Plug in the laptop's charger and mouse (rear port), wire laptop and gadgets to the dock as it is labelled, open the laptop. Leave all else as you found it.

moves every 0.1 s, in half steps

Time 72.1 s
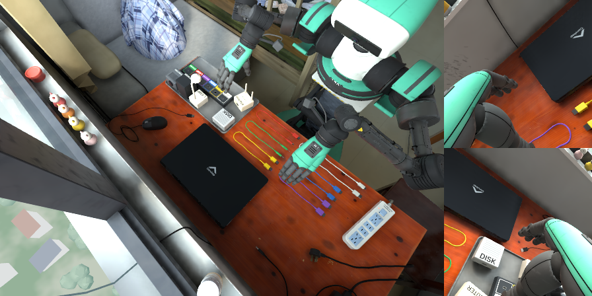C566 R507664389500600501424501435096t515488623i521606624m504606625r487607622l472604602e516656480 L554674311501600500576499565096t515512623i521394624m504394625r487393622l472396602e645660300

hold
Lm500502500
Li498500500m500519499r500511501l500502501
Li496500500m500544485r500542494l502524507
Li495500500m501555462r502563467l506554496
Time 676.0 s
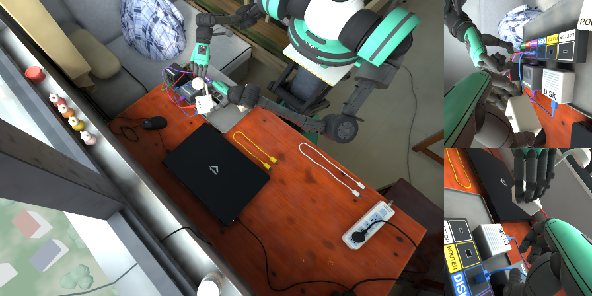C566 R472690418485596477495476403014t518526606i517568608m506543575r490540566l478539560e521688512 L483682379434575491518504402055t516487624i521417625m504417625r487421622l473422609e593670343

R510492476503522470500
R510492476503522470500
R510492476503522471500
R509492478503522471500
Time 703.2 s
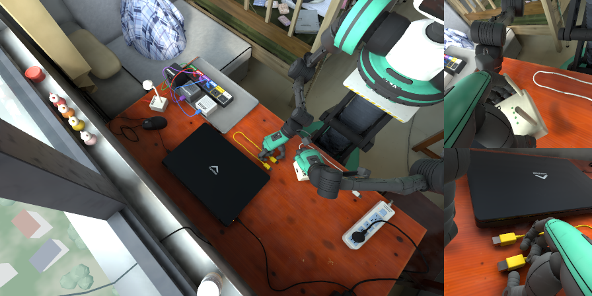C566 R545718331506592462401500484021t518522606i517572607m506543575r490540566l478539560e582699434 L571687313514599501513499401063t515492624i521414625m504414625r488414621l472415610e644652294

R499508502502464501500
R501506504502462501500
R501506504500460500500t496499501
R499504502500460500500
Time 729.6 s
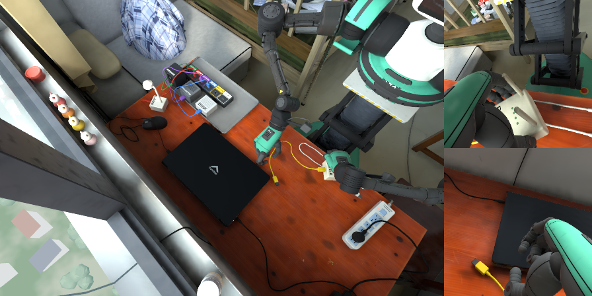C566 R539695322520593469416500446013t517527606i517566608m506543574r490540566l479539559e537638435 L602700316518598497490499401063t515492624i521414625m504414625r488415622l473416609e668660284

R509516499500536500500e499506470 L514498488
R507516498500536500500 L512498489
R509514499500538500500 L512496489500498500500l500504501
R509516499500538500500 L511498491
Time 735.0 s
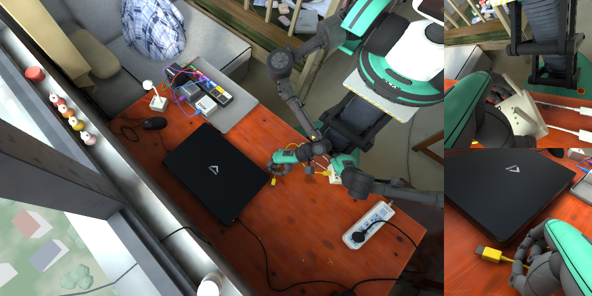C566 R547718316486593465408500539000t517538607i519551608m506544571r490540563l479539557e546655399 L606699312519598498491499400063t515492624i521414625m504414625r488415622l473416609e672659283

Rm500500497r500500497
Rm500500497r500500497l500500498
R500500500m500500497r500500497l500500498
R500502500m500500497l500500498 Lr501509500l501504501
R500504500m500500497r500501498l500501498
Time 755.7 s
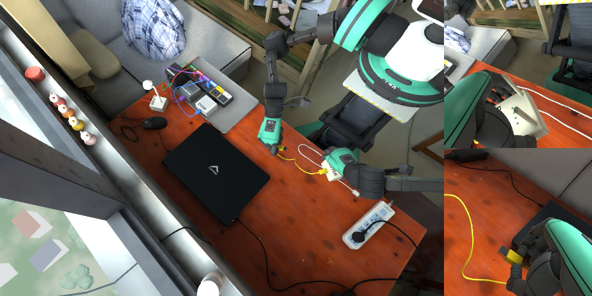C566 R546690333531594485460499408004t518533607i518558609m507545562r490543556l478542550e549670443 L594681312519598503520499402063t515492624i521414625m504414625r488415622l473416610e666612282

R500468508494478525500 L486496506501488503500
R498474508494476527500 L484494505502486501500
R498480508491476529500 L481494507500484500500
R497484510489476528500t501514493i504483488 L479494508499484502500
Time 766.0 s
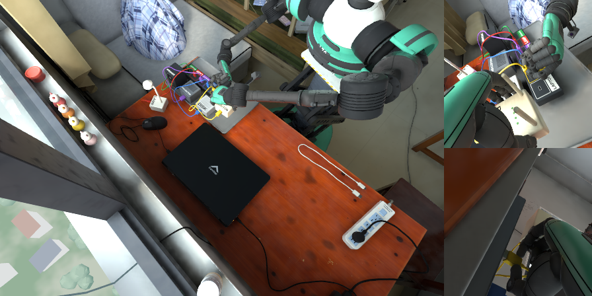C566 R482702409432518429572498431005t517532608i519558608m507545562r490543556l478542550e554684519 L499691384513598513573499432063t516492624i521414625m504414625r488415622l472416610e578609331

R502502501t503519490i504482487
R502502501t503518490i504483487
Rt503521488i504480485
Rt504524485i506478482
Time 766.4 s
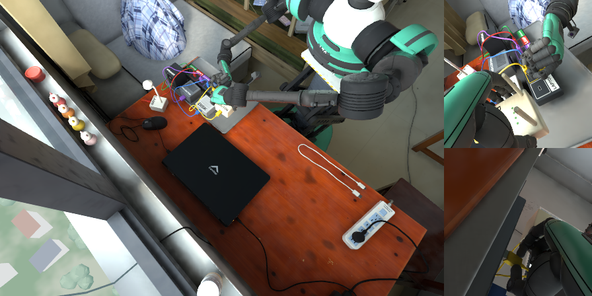C566 R482702409432518429572498431004t517532608i519558608m507545562r490543556l478542550e554684519 L499691384513598513573499432063t516492624i521414625m504414625r488415622l473415610e578609331

Rt504527482i506476479
Rt505530479i507474477
Rt505531477i507473475
hold
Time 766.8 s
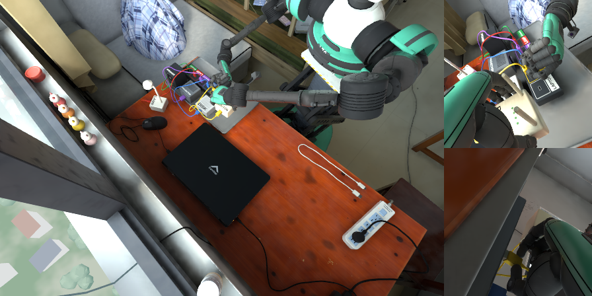C566 R482702409432518429572498431004t517533608i518558608m507545562r490543556l478542550e554684519 L499691384513598513573499432063t516492624i521414625m504414625r488415622l473415610e578609331

hold
R502502501
R504502501
hold
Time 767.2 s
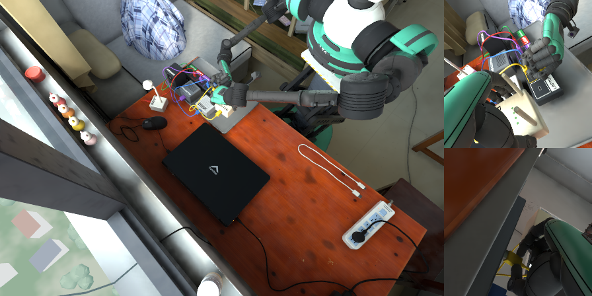C566 R482702409432518429572498431004t517533608i519558608m507545562r490543556l478542550e554684519 L499691384513598513573499432063t516492624i521414625m504414625r488415622l473415610e578609331

R503502503
R505502504 Lt503440477l501502500
R505504504
R505504504e513510493
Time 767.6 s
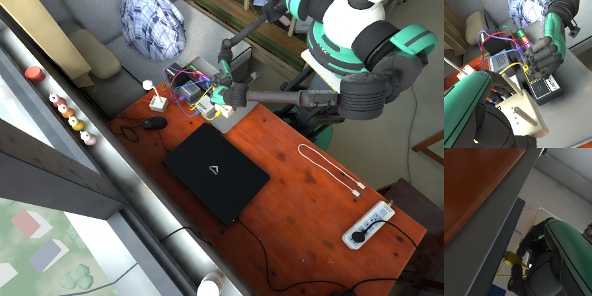C566 R483702409432518428572498431004t516533607i519559608m507545562r490543556l478542550e555684519 L499691384513598513573499432063t515492624i521414625m504414625r488415622l473415610e578609331

Re516514490
R504502501
R504502501t506529478i507472475
Rt506526482i506474479r500501499
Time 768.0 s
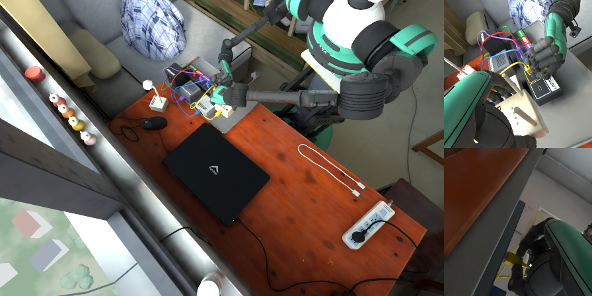C566 R483702410432518429572498431004t516534607i519559608m507545562r490543556l478542550e557686518 L499691384513598513573499432063t515492624i521414625m504414625r488415622l473415610e578609331

R503502503t505522486i505477483m500500499l500501499 Ll500503501
Rt505523485
Rt506526482i506475480l501500500
Rt507529479i507473477m500500501
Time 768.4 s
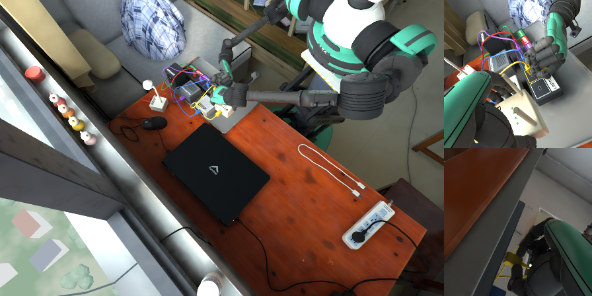C566 R484702410432518429572498431004t516533607i518558608m507545561r490544555l478543550e557686518 L499691384513598513573499432063t515492624i521414625m504414625r488415622l472416610e578609331

Rt507530477i507472475r500500501
Rl500500501 Ll502502500
hold
hold
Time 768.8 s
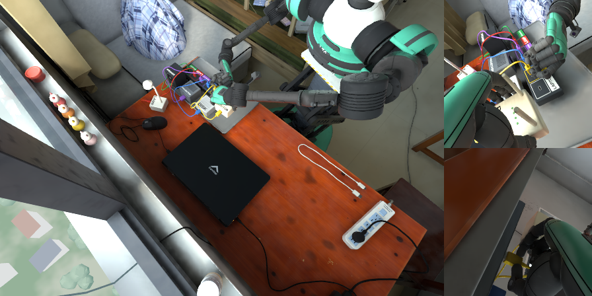C566 R484702410432518429572498431004t516534607i519559608m507545562r490544556l478542551e557686518 L499691384513598513573499432063t515492624i521414625m504414625r488415622l473415610e578609331

R502504501501500498500
R502504501501500496500
R502504501504498495500
R501506503504498495500
R501506503504500495500 Ll500503501
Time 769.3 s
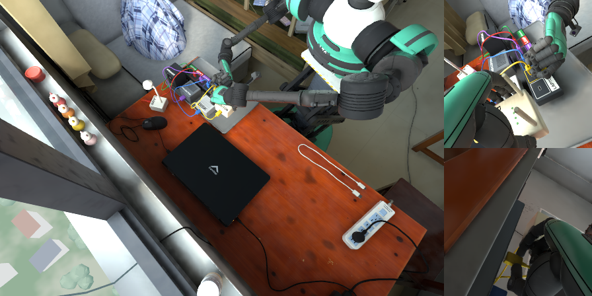C566 R484703410433521428573498432004t517534607i518559608m507545562r490544556l478542551e556685519 L499691384513598513573499432063t515492624i521414625m504414625r488415622l473415610e578609331

R502504501503500497500
R503504499505500497500
R500506500504498495500 Ll500502500
R502506501504498495500
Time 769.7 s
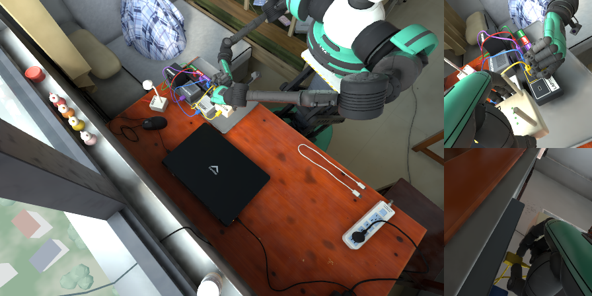C566 R483703410434524429573498432004t517534607i518559608m507545562r490544556l478542551e554684519 L499691384513598513573499432063t515492624i521414625m504414625r488415622l472416610e578609331

R502508501504500495500
hold
R501508503503500497500
R501508503503500497500
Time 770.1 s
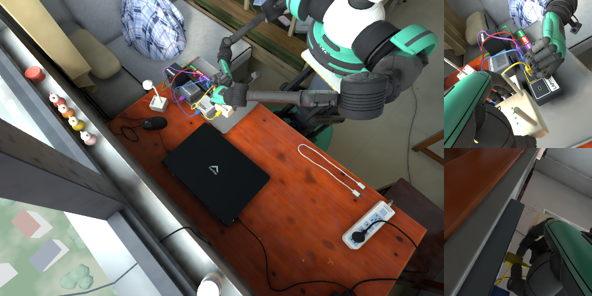C566 R484704410435527429573497432004t518534607i518559608m507545562r490544556l478542551e553683520 L499691384513598513573499432063t515492624i521414625m504414625r488415622l472415610e578609331

hold
hold
R501506498503500499500
R501508498503500497500
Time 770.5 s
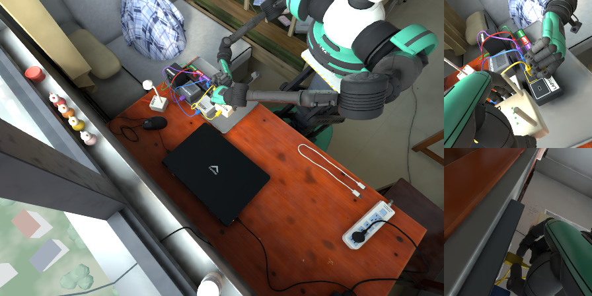C566 R484704410435528429573498432004t518534607i518559608m507545562r490544556l478542551e552682520 L499691384513598513573499432063t515492624i521414625m504414625r488415622l472415610e578609331

R501510498503500497500
R501510498503500497500
R500512500503500497500
R500514500 Lr501509499l502503500
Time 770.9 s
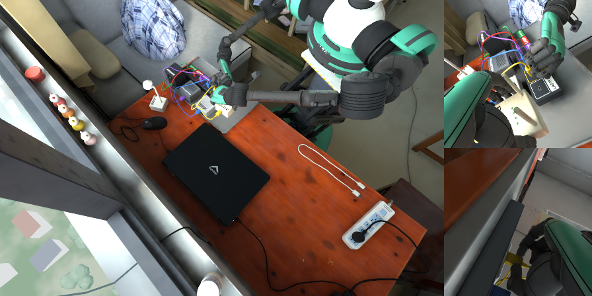C566 R484704410435530430573498432004t518534607i518559608m507545562r490544556l478542551e551681521 L499691384513598513573499432063t515492624i521414625m504414625r488415622l472415610e578609331

R501514498503500497500
R501516498
R500516500503500497500
R500518500
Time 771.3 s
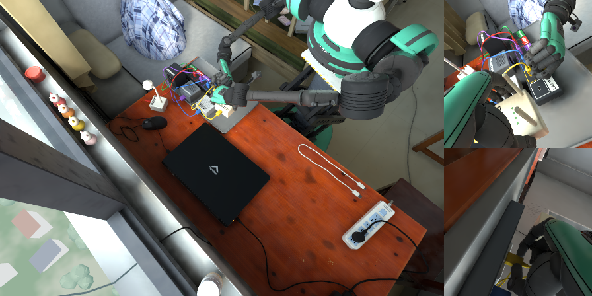C566 R484705410436532430573498432004t517534607i518559608m507545562r490544556l478542551e551680521 L499691384513598513573499432063t515492624i521414625m504414625r488415622l473416609e578609331

hold
R501510498
Ll500504501
R500508500501500498500
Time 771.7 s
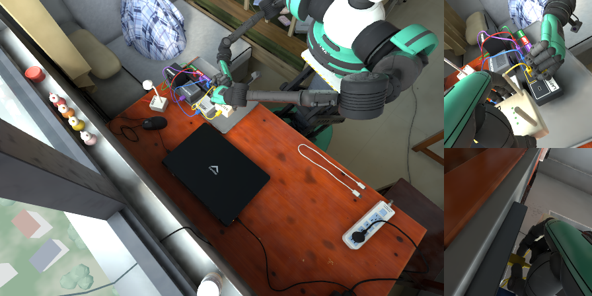C566 R484706410436533431573498432004t517534607i518559608m507545562r490544556l478542551e551681521 L499691384513598513573499432063t515492624i521414625m504414625r488415622l473416610e578609331

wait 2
Ll501502500
hold
R500510500
hold
R500512500500498500500
Ll501504501
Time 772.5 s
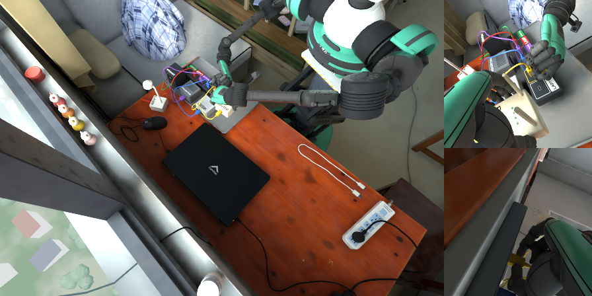C566 R484706410436533430573498432004t517534607i518559608m507545562r490544556l478542551e550681521 L499691384513598513573499432063t515492624i521414625m504414625r488415622l473415609e578609331

R500514500
R500514500501502498500
Ll501502500
R498516499
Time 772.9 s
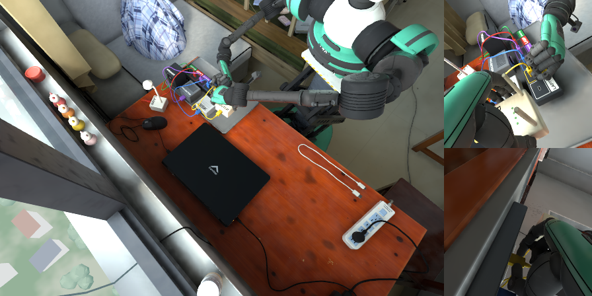C566 R484706410436533430573497432003t517534607i518559608m507545562r490544556l478542551e551681521 L499691384513598513573499432063t515492624i521414625m504414625r488415622l473416610e578609331

hold
Rt505529476i507471476
Ll500504501
hold
hold
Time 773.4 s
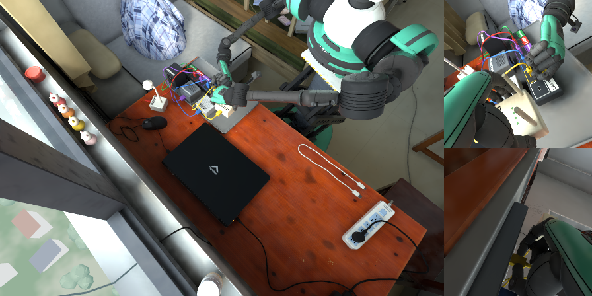C566 R483706411436533430573497432003t515535606i518560608m507545562r490544556l478542551e551681521 L499691384513598513573499432063t515492624i521414625m504414625r488415622l472416610e578609331

Ll501502500
R501512498
hold
R499512497
Ll501504501
Rt507528478
R497514497
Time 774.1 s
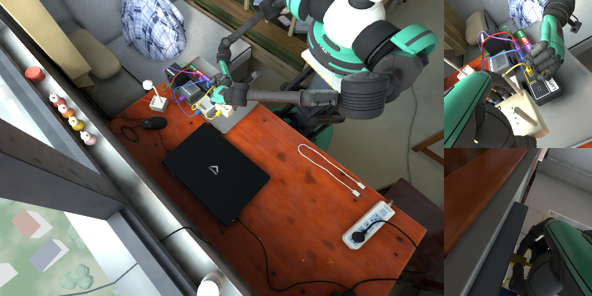C566 R483706411436533430573497432003t515535606i518560608m507545562r490544556l478542551e551681520 L499691384513598513573499432063t515492624i521414625m504414625r488415622l473416610e578609331

Ll501502500
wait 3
Ll501504501
hold
hold
Lt504440477l501502500
hold
hold
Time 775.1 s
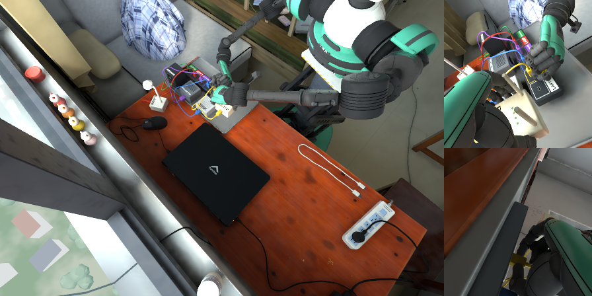C566 R483706410436533430573497432003t515535606i518560608m507545562r490544556l478542551e551681520 L499691384513598513573499432063t515492624i521414625m504414625r488415622l473415610e578609331

R499510497t505522486i505477485
R498506499t501507497i501492497 Ll500503501
R498502499t500499500i500501500
R498500499t500499500
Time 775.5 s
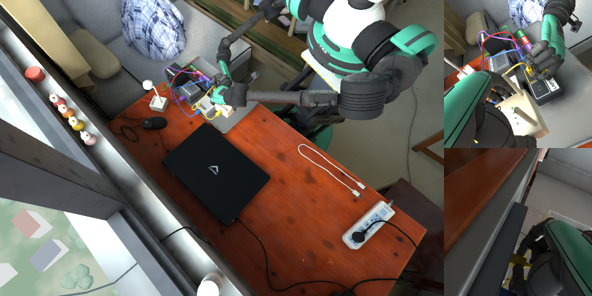C566 R483706410437534430573497432004t515534606i518560608m507545562r490544556l478542551e551681521 L499691384513598513573499432063t515492624i521414625m504414625r488415622l472416610e578609331

Rt500498500i500503500
Rt501497500i500503500
hold
R497500501t501496500
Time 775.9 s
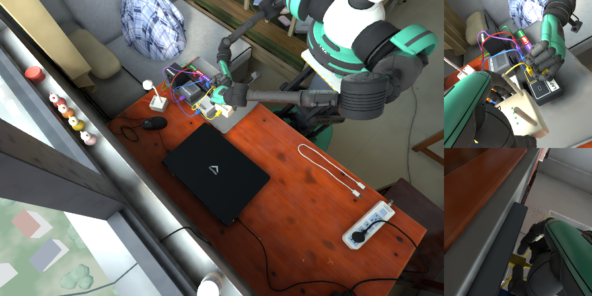C566 R484706410436533431573497432007t515533606i518563608m507545562r490544556l478542551e551681521 L499691384513598513573499432063t515492624i521414625m504414625r488415622l472416610e578609331

R497500501500498500500 Lr500509499l502502500
hold
Rt501496501
hold
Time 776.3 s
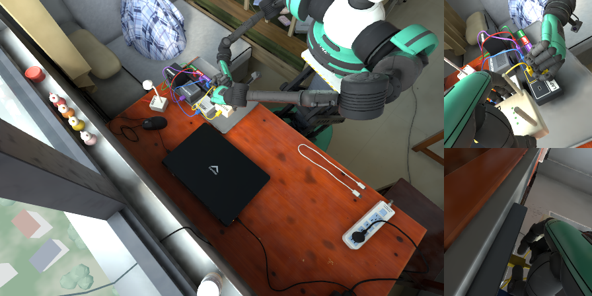C566 R484706410437533430573498432008t515532606i518564608m507545562r490544556l478542551e551681521 L499691384513598513573499432063t515492624i521414625m504414625r488415622l473415610e578609331

R495494503503500497500
R493488502504500495500t500496501
R492482500506500494500
R492480498506500494500t498496501
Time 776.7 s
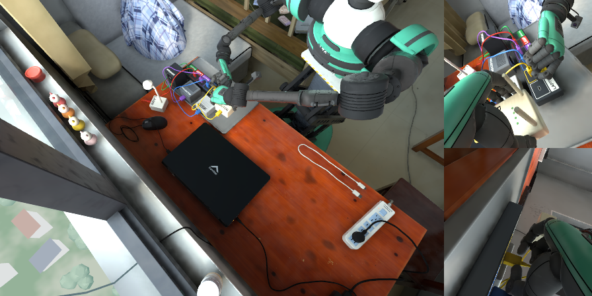C566 R484705410438538431573497432008t517531606i518564608m507545562r490544556l478542551e548678522 L499691384513598513573499432063t515492624i521414625m504414625r488415622l473415610e578609331

R491480495506500494500t498496500 Ll500503501
R491486495506500494500t498497500
R493492496t499500500m500499502r500499501l500499501
R497496497t501503499i500499499m500499505r500500503l500500503
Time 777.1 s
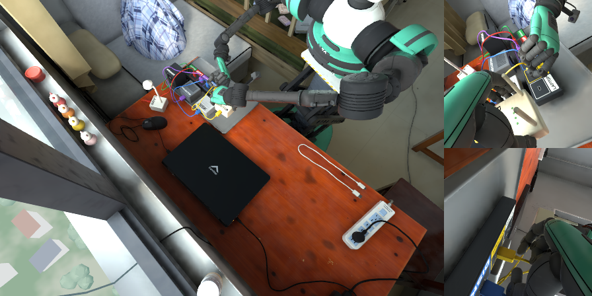C566 R482702410439543433573497431011t515529606i518564608m507545564r490543557l478542551e544675522 L499691384513598513573499432063t515492624i521414625m504414625r488415622l473416610e578609331

Rm500499505 Ll501501500
Rt502502501m500499505r500500503l500500503
Rm500499505r500497504l501498504
Rm499500505r500499504l501499502
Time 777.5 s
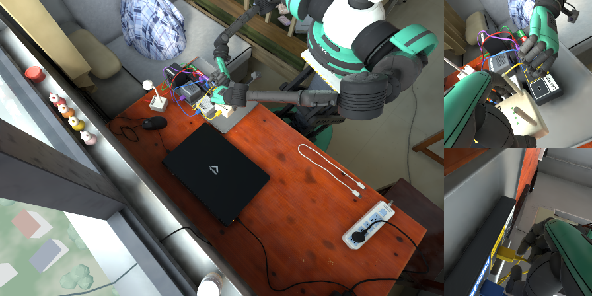C566 R482702409439543433573497432007t517531607i518563608m507543570r490542560l478541555e543675522 L499691384513598513573499432063t515492624i521414625m504414625r488415622l473415610e578609331

Rt501502500i500498500m499500505r500498506l501498505
Rt500504499i500495500r500499504
Rt500504499
Rt500503500i500495500
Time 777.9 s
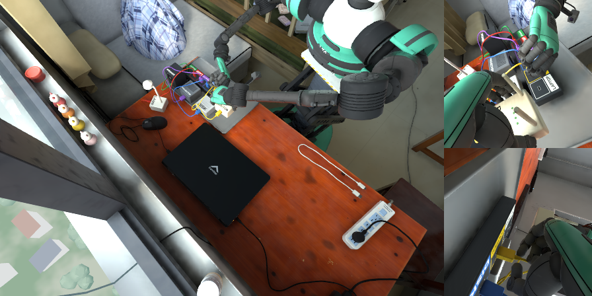C566 R482702409439543433573497432002t517535606i518559608m506543574r490540566l478539560e543675522 L499691384513598513573499432063t515492624i521414625m504414625r488415622l473415610e578609331

Rt500502500i500495500
Rt500502500i500495500
Rt500502500i500500499
Rt500502500i500501499
Rt500503500
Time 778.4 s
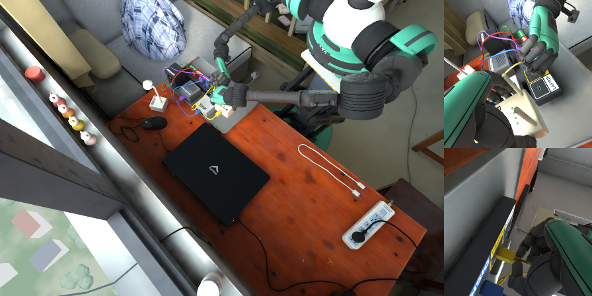C566 R482702409439543433573497432000t517537606i519557607m506543574r490540566l478539560e543675522 L499691384513598513573499432063t515492624i521414625m504414625r488415622l473415610e578609331

Rt500499500
Rt500501498i500498499m500500499r500500499l501500499
Rt501503498i501496499m500500497r500500497l501500497
Rt501502499
Ri500498500m500500497r500500497l500500497
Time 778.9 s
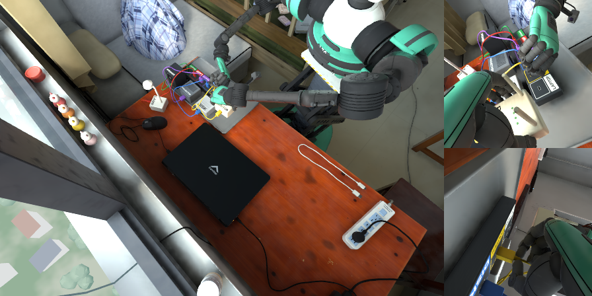C566 R482702409439543433573497432000t518538606i519555607m506543572r490540563l479539557e543675522 L499691384513598513573499432063t515492624i521414625m504414625r488415622l473415610e578609331

Ri500498499m500500497r500500497
Rm500500497l500501498 Ll500502500
Rt500502499m500500497r500501498
Rl500501499
Rm500501498r500501499l500501499
Rt501503499i501497499r500501499 Ll500503501
R500500500t501505498i501495498m500501498r500501498l500501498
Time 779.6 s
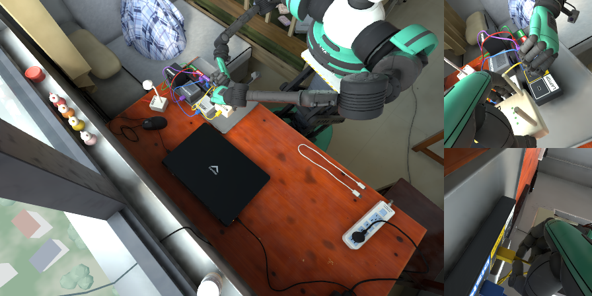C566 R482702409439543433573497432000t518538606i519555608m506544567r490542560l478541554e543675522 L499691384513598513573499432063t515492624i521414625m504414625r488415622l472415610e578609331

R500502500m500500497r500501497
R500504500t501505497l500501498
R500504500t501506497i501494497m500500498r500501498l500500498 Ll501501500
R500506500t501507497e496496501
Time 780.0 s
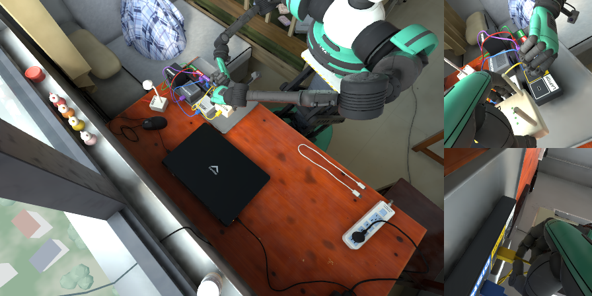C566 R482702409439542433573497432000t517539605i519555607m506544564r490543557l478542552e543675522 L499691384513598513573499432063t515492624i521414625m504414625r488415622l472415610e578609331

R500508500t501507496i501492496
Rt501508496
R500510500m500501499
R499512502t502508496r499500499
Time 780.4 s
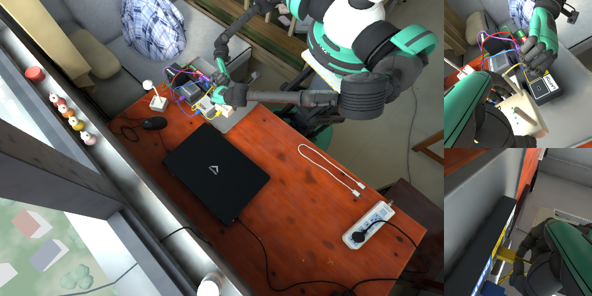C566 R482702409439542433573497432000t517539605i519555607m506545563r490543556l478541551e543674522 L499691384513598513573499432063t515492624i521414625m504414625r488415622l473415610e578609331

R499512502
R499514502
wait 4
R500510500t502507497i502493496m500499501r500500501
R500506500t501502499i500498498m500500502r501498503l501498502
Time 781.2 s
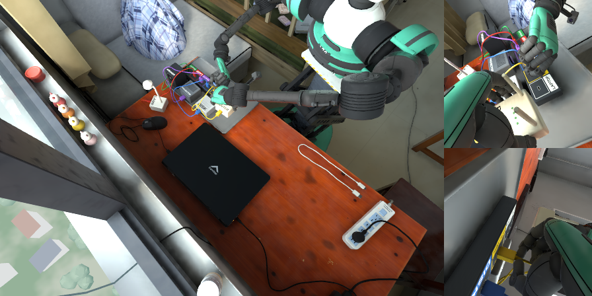C566 R482702409439542433573497432000t517539605i519555607m506545563r489543556l478541551e543674522 L499691384513598513573499432063t515492624i521414625m504414625r488415622l473415610e578609331

R500502500t501496501i500504500m500497507r500498505l501499505
R502498501t501494501i499506501m500499508r500498508l501499505
R504494501t500494501m500499506l500499504
R502492501t500495501i499503501r500500504l500500502
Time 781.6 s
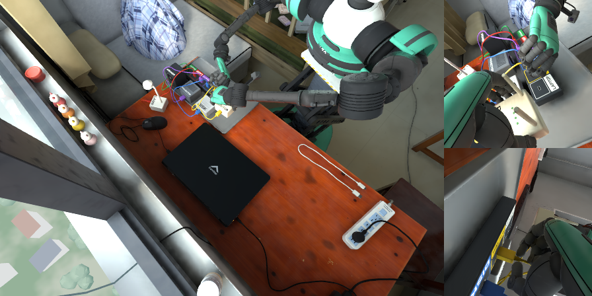C566 R482702409439543433573497432001t517535606i519560608m506543570r490540563l478540556e543674523 L499691384513598513573499432063t515492624i521414625m504414625r488415622l473415610e578609331

R502494501t500498501m500500502r500500502l500500502
Rm500500502
Rt500501500i500499500m500500502r500500501l501500502
Rm500500502
R501500503
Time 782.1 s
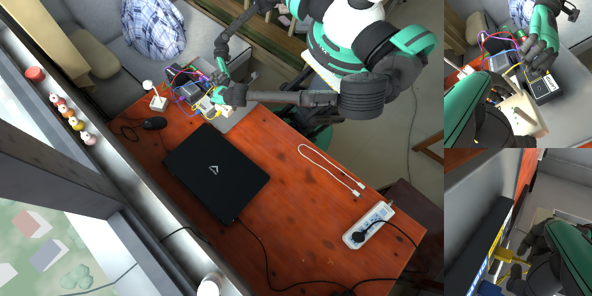C566 R482701409439543433573497432004t517533607i518561608m506543573r490540566l479540559e543674523 L499691384513598513573499432063t515492624i521414625m504414625r488415622l473415610e578609331

R508498509
R516496517
R518494522
R515494526
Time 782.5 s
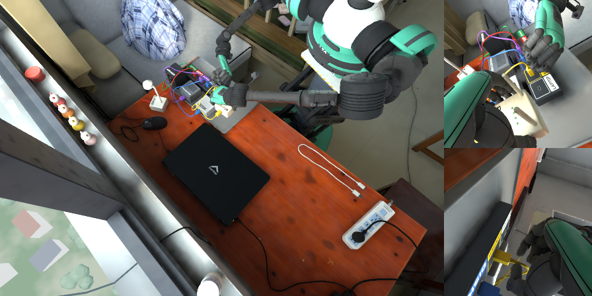C566 R484701413439543433573497432004t517533606i518561608m506543574r490540566l479540559e546672526 L499691384513598513573499432063t515492624i521414625m504414625r488415622l473415610e578609331

R502496526
R487498527
R479500527
R475500526e497496501
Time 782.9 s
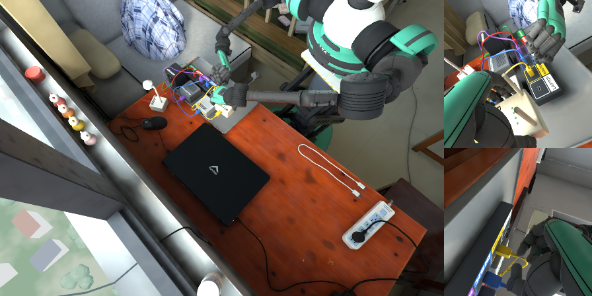C566 R483700418439543433573497432004t517533606i518561608m506543574r490540566l479540559e548672527 L499691384513598513573499432063t515492624i521414625m504414625r488415622l473415610e578609331

R474500523
R474500517
R476502503500500500500
R478504489
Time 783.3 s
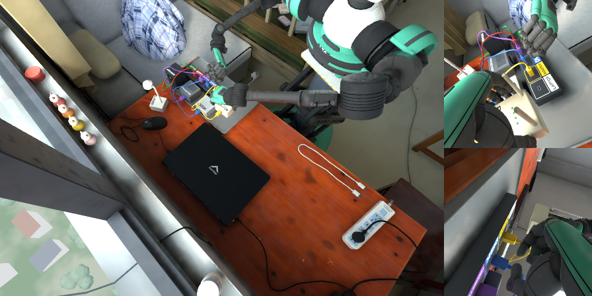C566 R477701421439543433573497432004t517533606i518561608m506543574r490540566l479540559e547672527 L499691384513598513573499432063t515492624i521414625m504414625r488415622l473415610e578609331

R480506483
R482504484
R489500488
R494500494
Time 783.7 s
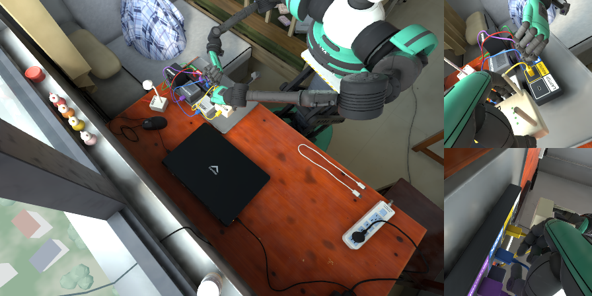C566 R474701418439543433573497432004t517533606i518561608m506543574r490540566l479540559e543674523 L499691384513598513573499432063t515492624i521414625m504414625r488415622l473415610e578609331

R497500497
hold
hold
hold
Rt500504500i501494500
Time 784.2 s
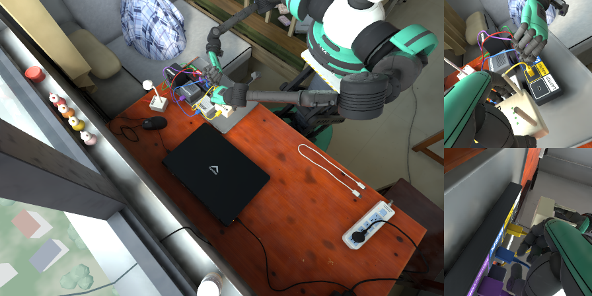C566 R473702418439543433573497432004t517533606i518561608m506543574r490540566l479540559e543674523 L499691384513598513573499432063t515492624i521414625m504414625r488415622l473415610e578609331

hold
Ri501494500
Rt500502500i500494499
Rt500498499i500498499
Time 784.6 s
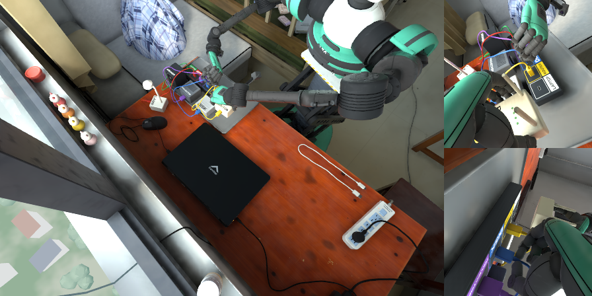C566 R473701418439543433573497432000t517537607i519554609m506543574r490540566l479540559e543674523 L499691384513598513573499432063t515492624i521414625m504414625r488415622l473415610e578609331

Rt501502498i501496497m500501499r500500498l500500499
Rt501505497i501494496m500500497r500500497l500500497
Rm500500497
Rm500500497r500500497l501501498
Rm500500497r500500497l501501498
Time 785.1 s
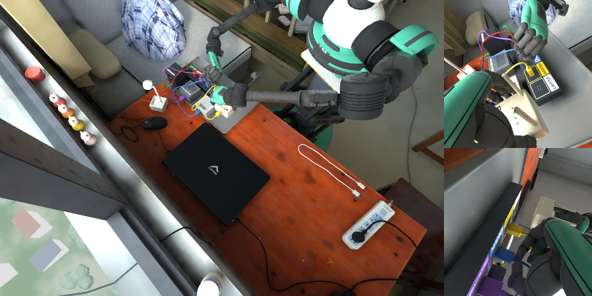C566 R473702418439543433573497432000t518537606i519553608m506543571r490540563l479540556e543674523 L499691384513598513573499432063t515492624i521414625m504414625r488415622l473415610e578609331

Rm500500497l501501498
Ri501495497m500500497r500500497l500500498
Rm500500497l500500498
Rm500500497r500501497l500500498
